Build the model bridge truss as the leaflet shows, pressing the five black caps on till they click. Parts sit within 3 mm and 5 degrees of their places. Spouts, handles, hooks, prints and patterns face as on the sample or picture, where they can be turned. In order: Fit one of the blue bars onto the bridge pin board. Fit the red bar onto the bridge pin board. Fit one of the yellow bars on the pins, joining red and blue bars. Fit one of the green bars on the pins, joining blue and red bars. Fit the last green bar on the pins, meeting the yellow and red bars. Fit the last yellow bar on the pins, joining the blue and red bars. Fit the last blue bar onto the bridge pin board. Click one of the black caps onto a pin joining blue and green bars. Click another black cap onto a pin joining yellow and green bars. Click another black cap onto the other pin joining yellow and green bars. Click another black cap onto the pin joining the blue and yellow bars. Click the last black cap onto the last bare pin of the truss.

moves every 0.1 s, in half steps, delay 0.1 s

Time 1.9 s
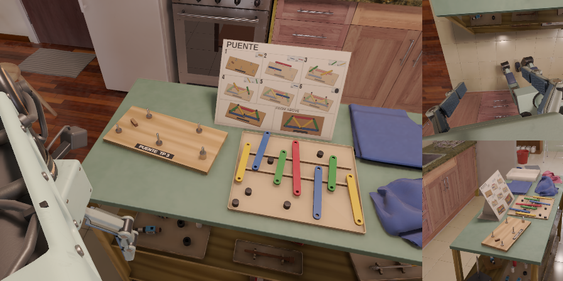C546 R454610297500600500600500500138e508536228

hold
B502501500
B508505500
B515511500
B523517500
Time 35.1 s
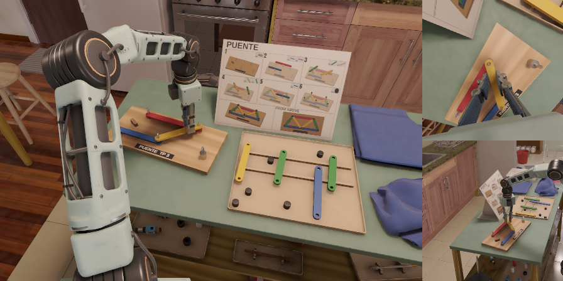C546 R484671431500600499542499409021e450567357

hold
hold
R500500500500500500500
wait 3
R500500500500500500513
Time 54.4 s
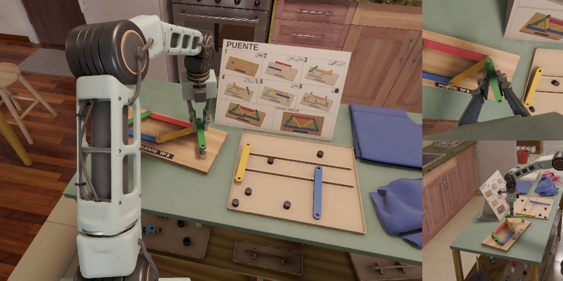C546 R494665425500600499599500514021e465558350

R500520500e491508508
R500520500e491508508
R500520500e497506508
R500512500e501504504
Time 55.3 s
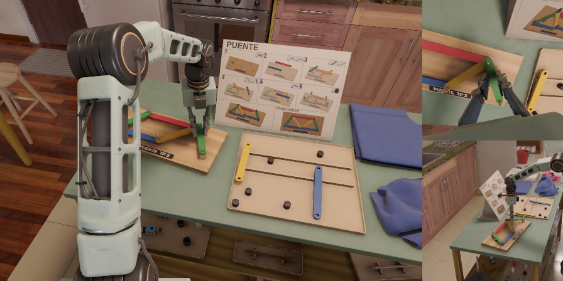C546 R493670425500600499599500514021e464561352

hold
hold
R500494500
R500480500
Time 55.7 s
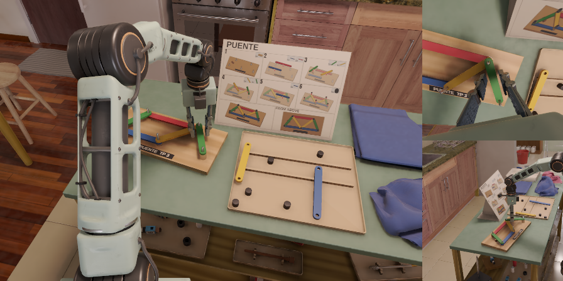C546 R493670425500600499599500514034e464561352

R511464493500502500500
R530454481500504500500
R551460467500512500500
R566478455500524500500
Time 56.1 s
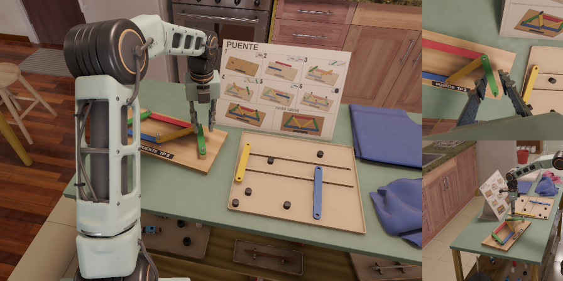C546 R498662422500600499599500511034e465558349

R576496450500532500500
R581506447500534500500
R579510448500532500500
R569514453500530500500
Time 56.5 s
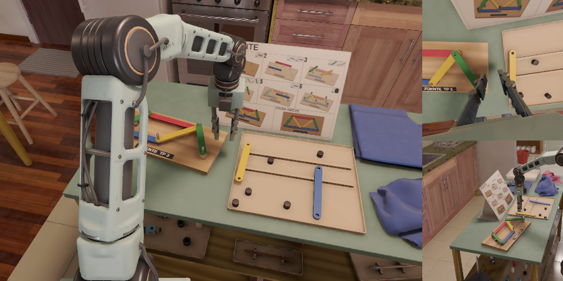C546 R513661412500600500600500490034e470554345

R558522460498524499500
R551530469498512499500
R534530480
R516524489
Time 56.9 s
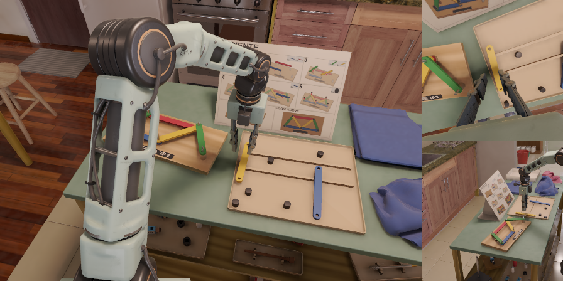C546 R527667402499600499596500473034e475554344

R503514497
hold
hold
hold
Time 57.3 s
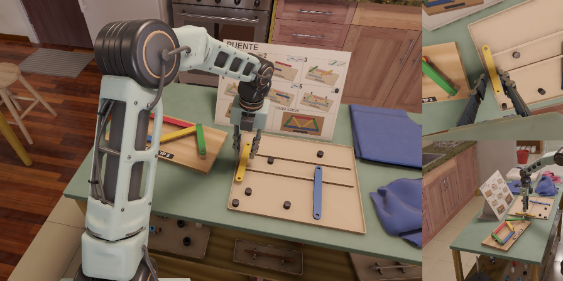C546 R528669401500600499596500474034e477555346

R500510500
R500520500
R500528500
R500532500
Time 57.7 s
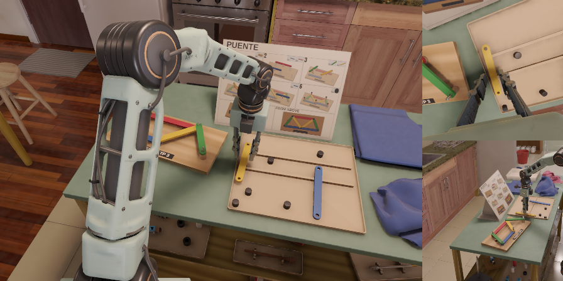C546 R528672402500600499596500474034e477556346

R500530500
R500522500
R501512498
hold
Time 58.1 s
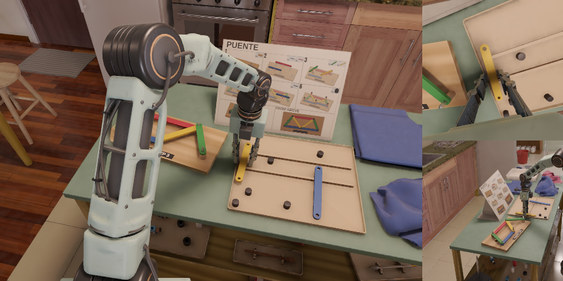C546 R528678401500600499596500474034e478558349

hold
R499500502500500500466
hold
R500500500
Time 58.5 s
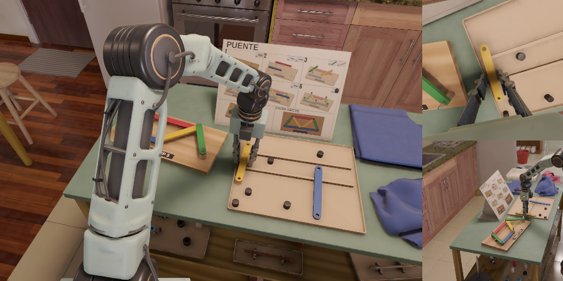C546 R528678401500600499596500474027e478558349

hold
hold
hold
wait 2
R500486500
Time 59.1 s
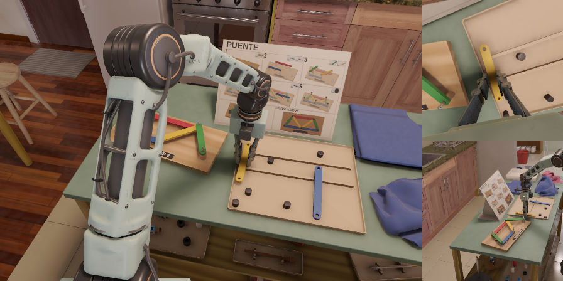C546 R528678401500600499596500474021e478559349

R497468501
R492444504
R483426507500500500500e475474473
R463426517500496500500
